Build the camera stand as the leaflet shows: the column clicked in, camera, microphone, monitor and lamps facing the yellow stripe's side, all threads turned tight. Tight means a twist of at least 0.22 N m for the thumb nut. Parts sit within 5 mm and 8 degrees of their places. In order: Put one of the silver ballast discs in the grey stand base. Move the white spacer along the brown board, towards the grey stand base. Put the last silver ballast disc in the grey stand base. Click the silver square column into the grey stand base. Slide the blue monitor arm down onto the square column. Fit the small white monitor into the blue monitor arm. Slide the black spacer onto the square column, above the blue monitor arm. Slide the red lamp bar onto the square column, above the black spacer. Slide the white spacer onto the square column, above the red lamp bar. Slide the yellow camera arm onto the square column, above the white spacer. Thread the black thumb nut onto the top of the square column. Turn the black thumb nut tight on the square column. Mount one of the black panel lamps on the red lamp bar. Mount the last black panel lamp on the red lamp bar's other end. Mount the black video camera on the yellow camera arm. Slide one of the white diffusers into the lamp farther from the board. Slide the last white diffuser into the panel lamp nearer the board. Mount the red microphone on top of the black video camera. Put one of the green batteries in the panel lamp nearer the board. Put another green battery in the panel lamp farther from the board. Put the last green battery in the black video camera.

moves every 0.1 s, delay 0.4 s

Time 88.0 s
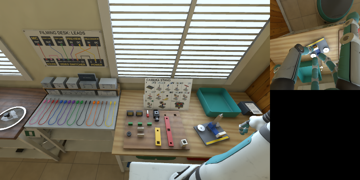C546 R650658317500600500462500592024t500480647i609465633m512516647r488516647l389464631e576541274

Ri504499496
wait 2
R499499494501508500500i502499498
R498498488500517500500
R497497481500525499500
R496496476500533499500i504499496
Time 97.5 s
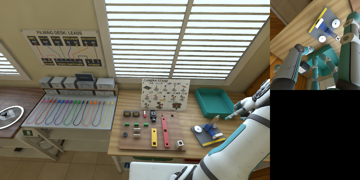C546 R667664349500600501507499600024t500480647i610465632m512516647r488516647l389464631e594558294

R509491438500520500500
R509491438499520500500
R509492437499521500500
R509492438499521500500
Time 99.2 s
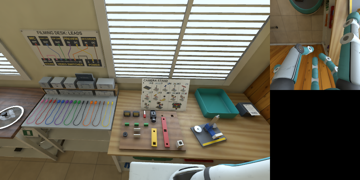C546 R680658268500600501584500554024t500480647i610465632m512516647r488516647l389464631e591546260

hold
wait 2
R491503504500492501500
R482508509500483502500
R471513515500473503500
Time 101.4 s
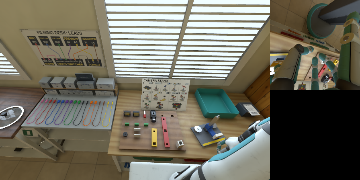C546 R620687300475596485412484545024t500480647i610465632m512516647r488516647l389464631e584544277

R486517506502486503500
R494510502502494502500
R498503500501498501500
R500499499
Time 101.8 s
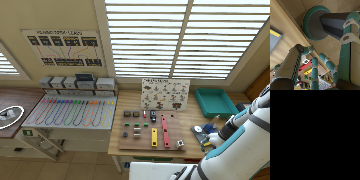C546 R607694307473594478404471495024t500480647i610465632m512516647r488516647l389464631e584548288

hold
R500499499
hold
R501500499
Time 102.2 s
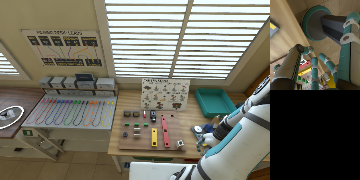C546 R603699309473593475407468481024t500480647i610465632m512516647r488516647l389464631e585551292

hold
hold
R500499499
hold
hold
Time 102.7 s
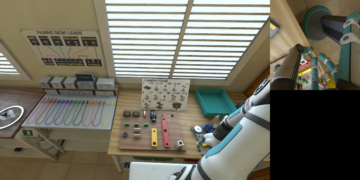C546 R604699309473593476407468482024t500480647i610465632m512516647r488516647l389464631e585551292

B499499499
B496495496
B490489491
B485484487
B481479483
B476474479
B472469475
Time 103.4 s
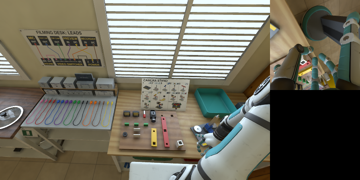C546 R604699309473593475407468482024t500480647i610465632m512516647r488516647l389464631e586551291

B469466472
B466463469
B463461467
B462459466
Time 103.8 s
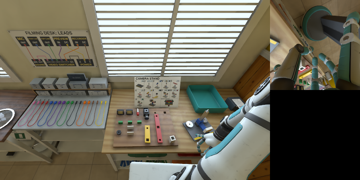C546 R604699308473593475407469482024t500480647i610465632m512516647r488516647l389464631e586551291

B461458465
B460458465
B460459465
B462459466
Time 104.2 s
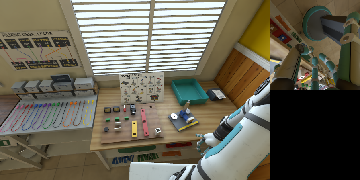C546 R604699308473593475407468482024t500480647i610465632m512516647r488516647l389464631e585551291

B464461467
B466464470
B469467472
B473470475
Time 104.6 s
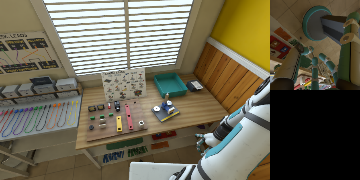C546 R604699309473593476407468482024t500480647i610465632m512516647r488516647l389464631e585551292

B477474479
B481479483
B486485487
B491490492
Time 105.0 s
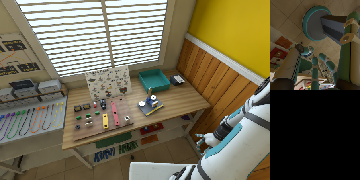C546 R604699309473593476407468482024t500480647i610465632m512516647r488516647l389464631e585551292

hold
hold
hold
hold
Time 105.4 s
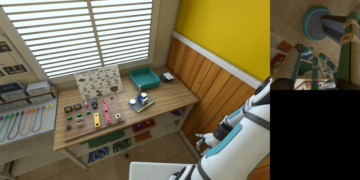C546 R603699309473593476407468482024t500480647i610465632m512516647r488516647l389464631e584551292

hold
hold
R500501499
R499503499e500504500
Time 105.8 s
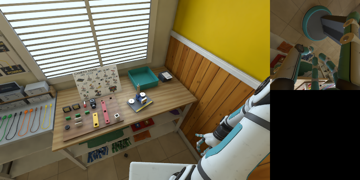C546 R604699309473593476407468482024t500480647i610465632m512516647r488516647l389464631e585551292

R499506499e499507499
R500510500e499511499
R500513500e500514500
R500516499e500516500
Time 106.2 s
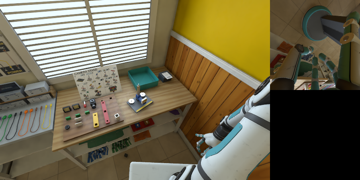C546 R604700309473593476407468482024t500480647i610465632m512516647r488516647l389464631e585551292

R499519499e500519500
R499521499e501521501
R500524499e503522502
R500523499e502522502
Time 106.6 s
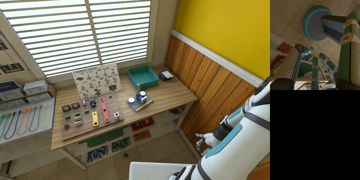C546 R604699309473593476407468482024t500480647i610465632m512516647r488516647l389464631e585551292

R500521500e500521500
R500520500e499521500
R500519499e499520499
R499519499e499520499
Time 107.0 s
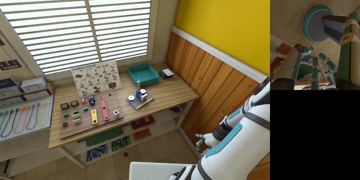C546 R604701309473593476407468482024t500480647i610465632m512516647r488516647l389464631e586552293

R499521499e500521500
R500520499e500521500
R500520500e500521500
R500521500e500521500
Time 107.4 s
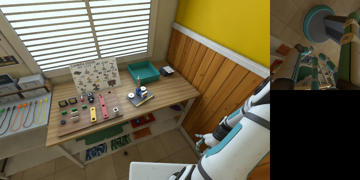C546 R604701309473593475407468482024t500480647i610465632m512516647r488516647l389464631e586552293

R500520499e500521500
R500520499e500520500
R499520499e500520500
R499519499e500520500
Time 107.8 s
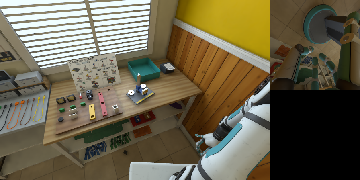C546 R604701309473593476407468482024t500480647i610465632m512516647r488516647l389464631e586552293

R500518500e500519500
R500519500e500519500
R500519499e500520500
R500519499e500520499
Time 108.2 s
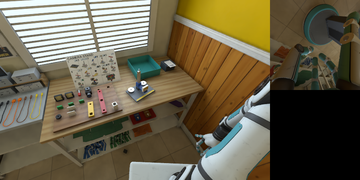C546 R604701309473593476407468482024t500480647i610465632m512516647r488516647l389464631e586552293

R500518499e499520499
R499520500e500521500
R499520500e500521500
R500521499e500521500
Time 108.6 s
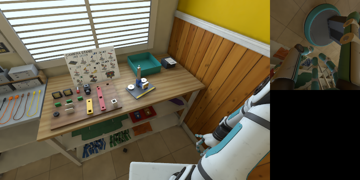C546 R604701309473593475407468482024t500480647i610465632m512516647r488516647l389464631e586552293

R500520499e500521499
R500520499e500521500
R500520500e500521500
R500521500e500521500
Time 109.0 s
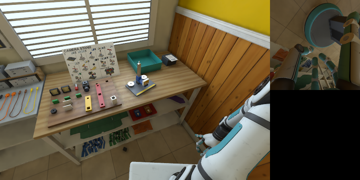C546 R604701309473593475407468482024t500480647i610465632m512516647r488516647l389464631e586553293

R499521499e500521500
R499520499e500520500
R500519500e500519500
R500518500e500519500
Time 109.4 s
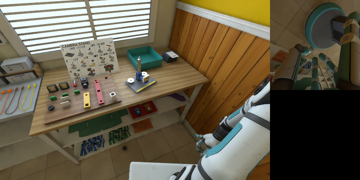C546 R604701309473593476407468482024t500480647i610465632m512516647r488516647l389464631e586552293

R500519499e500519500
R500519499e500520500
R500518500e499520499
R500519500e499520499
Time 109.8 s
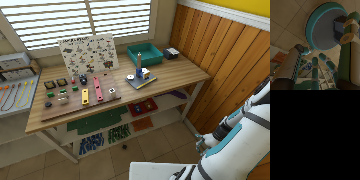C546 R604701309473593476407468482024t500480647i610465632m512516647r488516647l389464631e586552293

R499521499e500521500
R499520499e500520500
R500517500e499519499
R500514500e497517497
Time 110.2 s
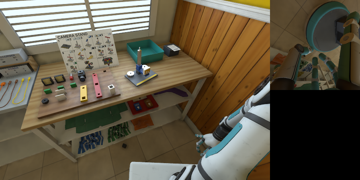C546 R604701309473593475407468482024t500480647i610465632m512516647r488516647l389464631e586552293

R500511499e497513497
R500508499e499509499
R500504500
hold
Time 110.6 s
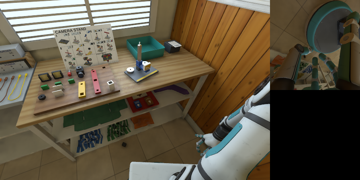C546 R604700309473593476407468482024t500480647i610465632m512516647r488516647l389464631e586552292

hold
hold
R500501500497512497500
R501502502494525494500
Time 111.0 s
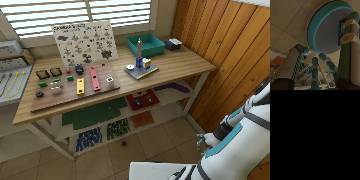C546 R604699309473593476407468482024t500480647i610465632m512516647r488516647l389464631e585551292

R502503504492531493500
R503505505492533493500
R504507507492536494500
R504508509492538494500
